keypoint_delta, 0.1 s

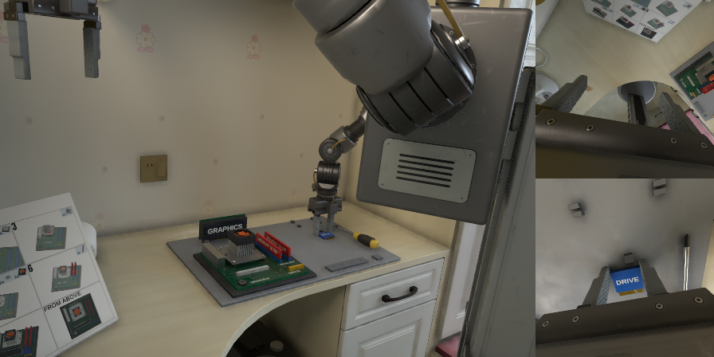R 227 569 1400, 0 100 0, 85 0 53, 45. L -300 45 661, 0 100 0, 41 0 91, 110. Base. Camera 1351, 2 27 96, 100 -7 0

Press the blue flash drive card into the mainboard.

R502490497497501515489500510 L500500500
